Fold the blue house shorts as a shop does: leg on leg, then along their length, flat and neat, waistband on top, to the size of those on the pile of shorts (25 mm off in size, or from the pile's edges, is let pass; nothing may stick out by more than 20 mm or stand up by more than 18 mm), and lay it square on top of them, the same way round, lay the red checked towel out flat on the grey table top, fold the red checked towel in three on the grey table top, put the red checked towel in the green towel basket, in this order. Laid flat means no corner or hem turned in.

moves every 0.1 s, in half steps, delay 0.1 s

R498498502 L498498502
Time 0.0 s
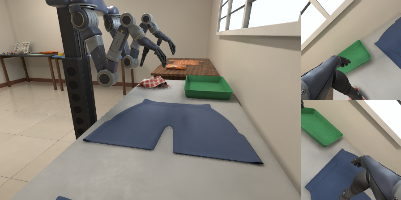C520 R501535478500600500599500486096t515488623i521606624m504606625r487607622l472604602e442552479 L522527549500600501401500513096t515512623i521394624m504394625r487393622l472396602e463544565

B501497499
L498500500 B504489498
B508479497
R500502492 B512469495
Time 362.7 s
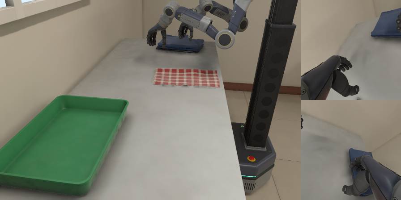C527 R558598658497600498432500573060t515509625i521584625m504585625r488585622l473587609e642580672 L516599617503600502568500426060t515491624i521416625m504415625r487414622l472413609e595576566

B496512491
B494519486
B493526481
B491532476
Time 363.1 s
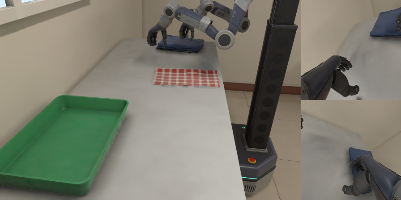C527 R561599655497600497434500575060t515509625i521584625m504585625r488585622l473587609e646580664 L517599616503600502565499424060t515491624i521416625m504415625r487414622l472413609e594576560

B489537472
B488542469
B487547465
B486551461
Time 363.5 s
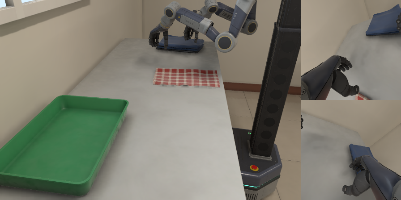C527 R567599644497600498441500581060t515509625i521584625m504585625r488585622l473587609e652580645 L519598609503600502558499419060t515491624i521416625m504415625r487414622l472413609e591576546

B485555458
B484559456
B483563453
B483565451
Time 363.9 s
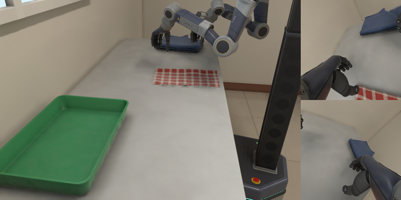C527 R574599629497600498453500588060t515509625i521584625m504585625r488585622l473587609e659580617 L522599600503600501547499412060t515491624i521416625m504415625r487414622l472413609e584576527

B482566450
B482568449
B482569449
B482568449
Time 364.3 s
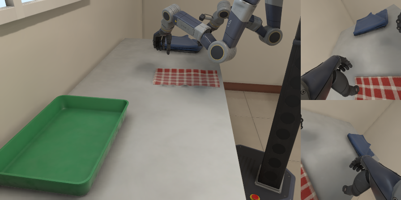C527 R580598609497600499467500594060t515509625i521584625m504585625r488585622l473587609e662580584 L524598589504600501532500405060t515491624i521416625m504415625r487414622l472413609e574576507

B482567449
B483566450
B483565452
B484562454
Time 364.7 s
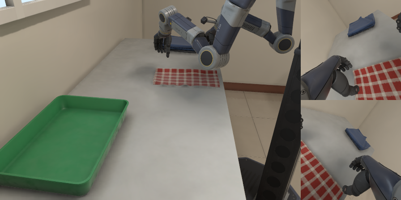C527 R582598588496600499482500598060t515509625i521584625m504585625r488585622l473587609e659580551 L524598577504600500517500401060t515491624i521416625m504415625r487414622l472413609e561576489

B484559456
B485555458
B486551461
B487546465
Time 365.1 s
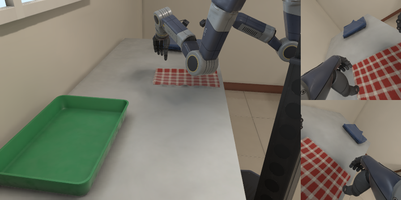C527 R581598571496600500496500600060t515509625i521584625m504585625r488585622l473587609e653580524 L522598567504600500503500400060t515491624i521416625m504415625r487414622l472413609e547576476

B488541469
B490536473
B492530477
B493524482
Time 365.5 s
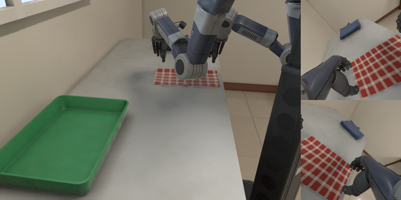C527 R579598559497600500505500600060t515509625i521584625m504585625r488585622l473587609e647580507 L520598561504600499494500400060t515491624i521416625m504415625r487414622l472413609e538576468

B494518487
B496511491
hold
R504500500
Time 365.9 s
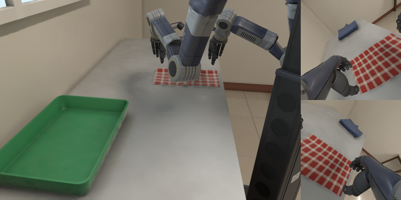C527 R578598554497600500509500600060t515509625i521584625m504585625r488585622l473587609e645580502 L519598558504600499491500400060t515491624i521416625m504415625r487414622l472413609e534576465

hold
hold
hold
hold
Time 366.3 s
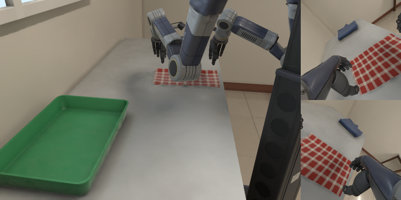C527 R579599554496600500509500600060t515509625i521584625m504585625r488585622l473587609e645580502 L520599559504600499491499400060t515491624i521416625m504415625r487414622l472413609e535576465

hold
hold
hold
R502506502m500499500r500496500l500496500 L502506502t500499500i500501500r500505500l500504500
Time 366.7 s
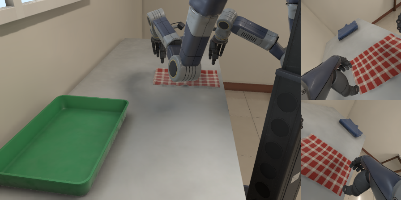C527 R579599554496600500509500600060t515509625i521584625m504585625r488585622l473587609e645580502 L520599559504600499491500400060t515491624i521416625m504415625r487414622l472413609e534576465

R502514504t501506500i500497500m500498500 L502514504t500493500i500504500m500502500
R502520506t500503500m500497500r500497500 L504520506t500496500m500503500r500503500
R502524508t500505500i500497500m500498500l500499500 L504522508t500493500r500501500
R502526508t501513498i500492499m500495499 L504526510t501486498i500508499m500505499
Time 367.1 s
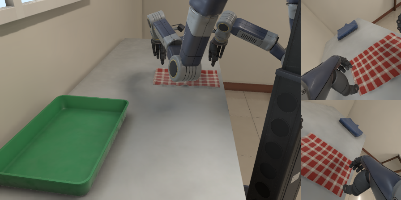C527 R579602556496600500509500600054t515513625i521582625m504583625r488581622l473583609e647580501 L520602560504600499491499400053t515486624i521419625m504417626r487419622l472417609e535577465

R504528508t500503500i500498500m500499500 L504528510t500501500i500501500m500502500
R504530508t500497500m500499500 L502530508
R502532508500502500500 L502532506
R502534506i500502500 L504532506
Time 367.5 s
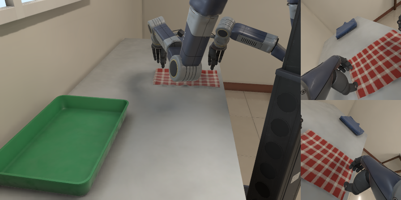C527 R579609558497600500509500600049t515516624i521579625m504580625r488581622l473583609e649580501 L520609562504600499490499400049t515485624i521421625m504420625r487419622l472417609e535577465

R502534504i500501500 L504534506
R502532504 L502534504
R502532504 L502532502
R502532502 L502532502
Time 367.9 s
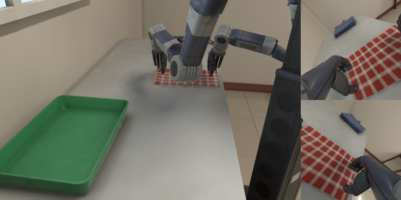C527 R579617559497600500510500600052t515513624i521580625m504580625r488581622l473583609e650580500 L521617564504600499490499400051t515487624i521420625m504420625r487419622l472417609e536577465

R500530500 L500530500
R500528500 L500528500
R502526498 L500526498
R502522498 L502522498
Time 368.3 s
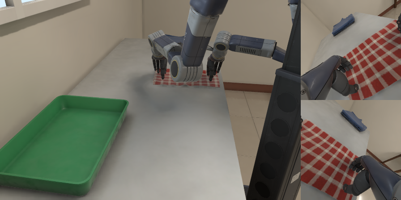C527 R580624560497600500510500600052t515513624i521580625m504580625r488581622l473583609e651579500 L521624564504600499490499400051t515487624i521420625m504420625r487419622l472417609e536577465

R500518498 L502518498
R500510498
hold
hold
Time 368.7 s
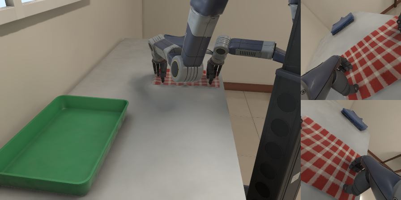C527 R580626560496600501510500600052t515513624i521580625m504580624r488581622l473583609e651579500 L521626564504600500490500400051t515487624i521420625m504420625r487419622l472417609e536577465

Rm500500501 L500502500
hold
Rt500504500i500496500m500497501r500496500l500496500 Lt500496500i500504500m500504500r500504500l500505500
Rt500505500i500495500m500496501r500495500l500495500 Lt500495500i500505500m500505500r500505500l500506500
R500504498i500495500r500495500l500495500 Lr500505500
Rt500501500i500499500m500499500r500495500l500496500 Lt500499500i501500500m499500500r500505500l500504500
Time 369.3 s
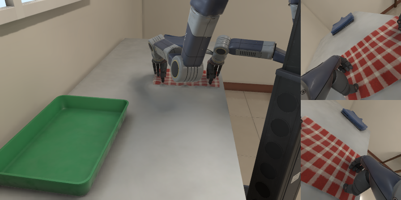C527 R579626560497600501510499600046t515516624i521577625m504578625r488578622l473579609e651579500 L521627564504600500490500400045t515484624i521424625m504423625r487423622l472422609e536577465

Rt500510499i500495500m500498500r500495500l500495500 Lt501490499i500505500m500502500r500506500l500504500
Rt501519496i500490498m500495499r500495500 Lt501481496i500510498m500505499
Rt502526494i500486497m500493499l500497500 Lt502475494i499513497m500507498l500503500
Rt502518495m500493499r500496500l500496500 Lt501484496i500510498m500507499r500504500l500504500
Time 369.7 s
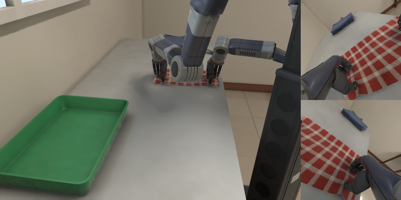C527 R579626560497600501510500600029t515528623i521570625m504575624r488572622l472574609e651579500 L521627564504600500490500400028t516472623i521431624m504426624r487429622l472426609e536577465

Rt501513496i500492498m500492499r500495500l500495500 Lt501488497i500508499m500507499r500505500l500505500
Rt500509497i500493499m500493499r499495500l500494500 Lt501492498i500507499m500507500r500506500l500505500
Rt500506499m500494500r499495500 Lr500505500l500505500
Rt500502500i500496500r500496500l500496500 Lt500498500i500505499m500504500r500505500l500505500
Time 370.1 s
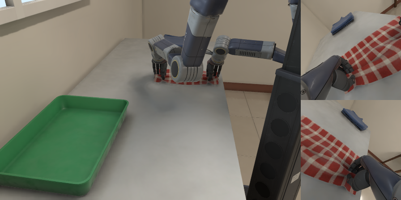C527 R579627560497600500509500600005t517543618i521560623m504566623r488566622l472568609e651579500 L521627564504600499490500400007t517459620i521439623m504434624r487434622l472432609e536577465

Rt499497502i500498501r500496500l500496500 Lt499502501i500502500m500502500r500504500l501504500
Rt499495503i500499501m500499501r500496500l500496500 Lt499505502i500501501r500504500l501504500
Rt498493503i500500501l500497500 Lt499505502i500500501m500501501
Rr500497500l500497500 Lt499505502i500499501l500502500
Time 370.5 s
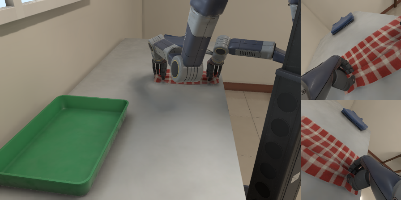C527 R579626560497600500510500600007t517540621i521559624m504564624r487562622l472563609e651579500 L521627564504600499490500400009t516463621i521440624m504436624r487439622l473437609e536577465

R502502498t500504499i500497499m500497500r500497500 Lt500495499i500503499m500503500r500502500
Rt501513496i500493498m500495500 Lt501485495i500508497m500505498r500502500l500502500
Rm500495499l500499500 Lt502483494i500509497m500506498
Rt501510497r500498500l500498500 Lt501488496m500505499r500502500
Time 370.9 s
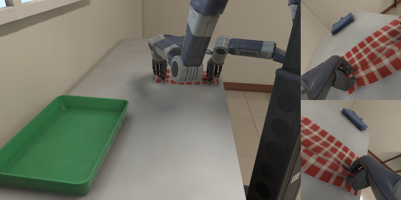C527 R579626560497600500509500600004t516540622i521558624m504561624r487559622l472561609e651579500 L521627564504600499490500400005t516461622i521443623m504437624r487441622l473439609e536577465

Rt500507498r500498500 Lt501491497i500505499l500501500
Rt500503499i499496499m500499500l500498500 Lt500492497r500502500l500501500
Rt499500500i499498500m500499501r500498500 Lt500494498i499504499r500502500l500502500
Rt499498501i500499500m500500501 Lt500497500i499502500m500503500r500502500
Rt499497501l501499500 Lt499500500i500501500m500502500
Rt500499500r500498500 Lt499498500m500503500r500502499l500501500
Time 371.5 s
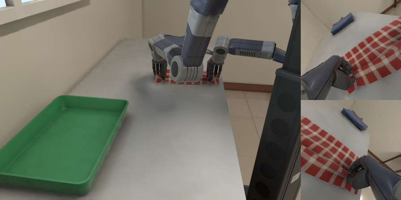C527 R579626560496600500510500600005t516538623i521557624m504559624r487556622l473558609e651579500 L521627564504600499490500400006t516462623i521443624m504439625r487444622l473442609e536577465

Rt500507498i500495499m501498500l500499500 Lt500490496i500506498m501505498l500501500
Rt501516494i499491497m501496499 Lt502481492i499510496m501507497
Rt502519492i499489496m500495498 Lt502480491r500501500l500501500
Rt502519492i499489496l500499500 Lt502481492m500506498
Rr500498499
Rm501495499l500499500 Li500511496r501502500
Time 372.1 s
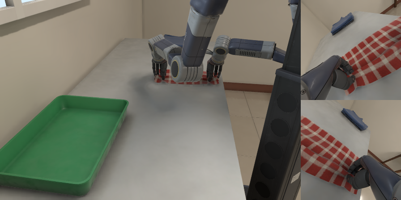C527 R579626560496600500509500600001t516541622i521557625m504557624r487555622l472556609e651579500 L521627564504600499490500400002t516460622i520443624m504443623r487444622l472444609e536577465

Rt502519492i499488496l500499500 Lt502481492m500504499l500501500
Rr500498500 Li500512496r500503500
R502502498m500495498l500498500
R502496498t502520491i500487495m500494498r500498500 L500496498m500504499l500501500
R502490498 L500488500t501480492m500505499
R502482500 L502480500i499513496r501502499l500501500
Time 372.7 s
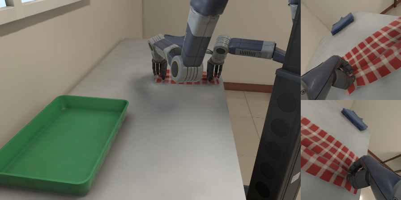C527 R580625560497600500510500600001t516540623i521556625m504557625r487553622l472554609e651579500 L521626564504600499490499400001t516460623i521443625m504444624r487446622l472445609e536577465

R502478500t502521491 L502476502i499513495r501502499l500501500
R502474502 L502474502t502479491i499514495m501506498r500502499l500502500
R502472502 L502472502i499515495r500503500
R500472504i499487495r500499500l501499500 L502472502
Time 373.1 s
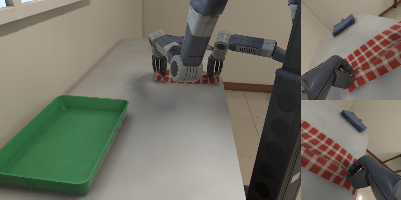C527 R580620560497600500510500600001t516540623i521556625m504557625r487553622l472554609e650579500 L521620565504600499490500400001t517460623i521443625m505445625r487448622l472447609e536577466

R502472504m500493497 L500470504
R502472504 L502472506t502477490i499515494m500506497l500501500
R502474504 L502472506
R502474506 L502474504
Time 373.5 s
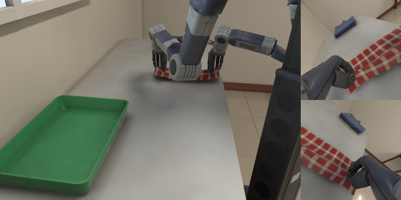C527 R580614562497600500510500600001t516540623i521556625m504557625r487552622l473553609e649580500 L521614566504600499490500400001t517460624i521444626m505445624r487449622l472448609e535576468

R502476506t502522491 L502476504r500502499
R502480504 L502480504
R502484504 L502482504
R502490502t502522490i499486494r500499500l500499500
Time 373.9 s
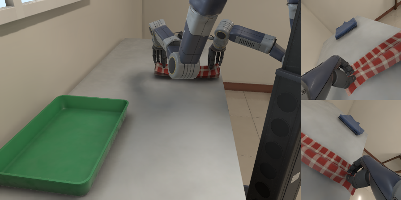C527 R580610563497600500510500600001t516541623i521556625m504557625r487552622l473553609e647580500 L522610568504600499490500400001t517460624i521444626m505445624r487449622l472448609e534575469

Lm500506498
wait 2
Ll500501500
Li499516494
R500498498
hold
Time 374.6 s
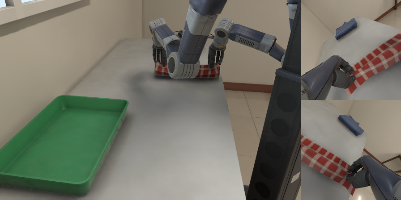C527 R580609563497600500510500600001t516541623i521556625m504557625r487551622l473552609e647580500 L522610568504600499490500400001t517461624i521444626m504446625r487449622l472449609e534575469

Lm500506497
R500500498 Lt502476489
hold
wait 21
R500488500 L500486500
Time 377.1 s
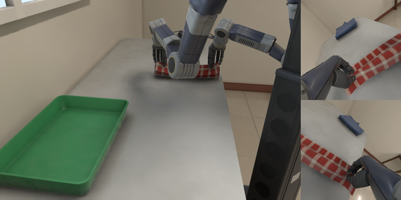C527 R580609563497600500510500600001t516541623i521556625m504557625r487551622l473552609e647580500 L522610568504600499490500400001t517461624i521444626m504446625r487450622l472449609e534575469

R498476504 L498474502
R496468506500498500500 L496468502502498500500
R496466506 L494466502
R494464506500498500500 L492462502500498500500
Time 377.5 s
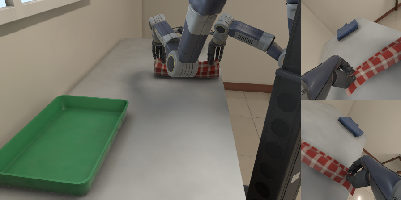C527 R579603565497600500509500600001t516541623i521556625m504557625r487551622l473552609e643580502 L521603568504600500491500400001t517461624i521444626m504446625r487450622l472449609e533574471

R492462508500496500500 L492460502498496500500
R492462510500496500500 L492460502
R490462510502496500500 L490462502500496500500
R488464510502496500500 L486464502500494500500
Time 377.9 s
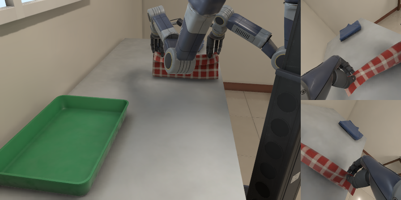C527 R577595567497600500506500600001t516541623i521556625m504557625r487551622l473552609e637581504 L518595569504600500494500400001t516461624i521444626m504446625r487450622l472449609e531572474

R486466510500496500500 L486466500
R484472512500494500500 L484472500500496500500
R482476512500494500500 L482476500500494500500
R482478512500494500500 L480478500500494502500
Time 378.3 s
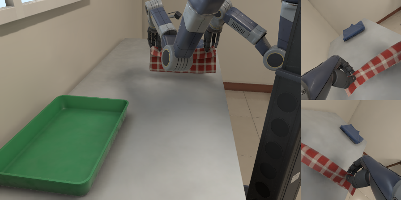C527 R573589570497600500502500600001t516541623i521556625m504557625r487551622l473552609e630580507 L515589570504600500498500400001t516461624i521444626m504446625r487450622l472449609e528571477

R480478512500494502500 L480478498500494502500
R476478512502494502500 L478478498502492500500
R474478514502492500500 L474478498502492500500
R470478514502492500500 L470478498502492500500
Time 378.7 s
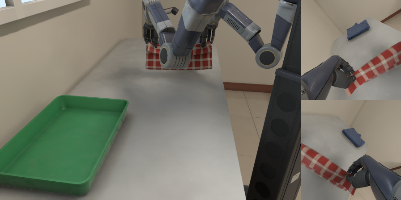C527 R568584573496600500496499600001t516541623i521556625m504557625r487551622l473552609e623579510 L509584570503600501504501400001t516461624i521444626m504446625r487450622l472449609e527569478

R468480514502492500500 L468480498502492500500
R466480516502492500500 L468482498500492500500
R464480516502490502500e462488512 L468482498500492500500
R462482516502490502500 L464482498502490500500
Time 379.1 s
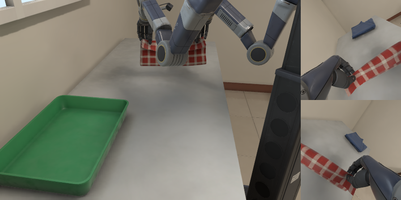C527 R560580577496600501490498599001t516541623i521556625m504557625r487551622l473552609e615577513 L502580570504600502510501401001t516461624i521444626m504446625r487450622l472449609e524567480

R460484516502490500500 L462482498502490502500
R460484518504490500500 L462482498504490502500
R458486518504490502500 L462486496504490500500
R456488518502490502500 L460488496502490500500
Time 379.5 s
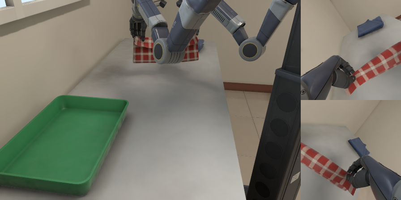C527 R550577581496600503482496598001t516541623i521556625m504557625r487551622l473552609e608573517 L493577569503600504518504402001t516461624i521444626m504446625r487450622l472449609e521566481

R456488516502490502500 L460488498502490502500
R456490516504490502500 L460490498502490502500
R456490516504490500500 L462492496502490500500
R456492516502490500500 L462490496504490502500
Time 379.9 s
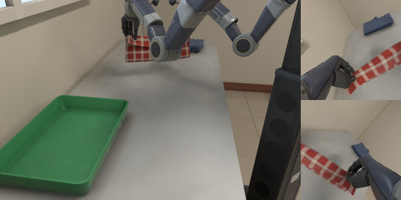C527 R540575585496600504475495597001t517541623i521556625m504557625r487551622l473552609e602570520 L483575569502600506525505403001t516461624i521444626m504446625r487450622l472449609e519564482

R458494516502490502500 L462492498504490502500
R460494516504490502500 L464494496502490502500
R460494514504492502500 L466494496502490502500
R462496512502492502500 L468496498502492500500
